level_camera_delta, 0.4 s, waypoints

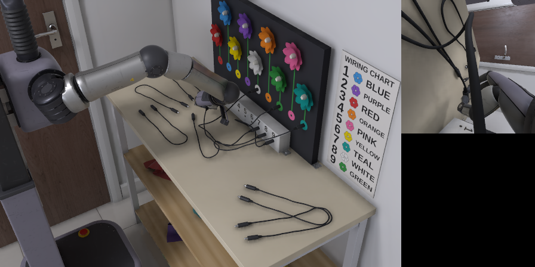R -30 969 1389, 14 77 62, -96 -5 29, 3, tips 14 27 90, 15 47 92, 6 38 53, -8 35 48. Base. Camera 1013, -3 62 79, 100 6 0

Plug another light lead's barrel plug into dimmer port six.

R481411459496516492497t501507497i501493497m500500500r500502498 B500500500
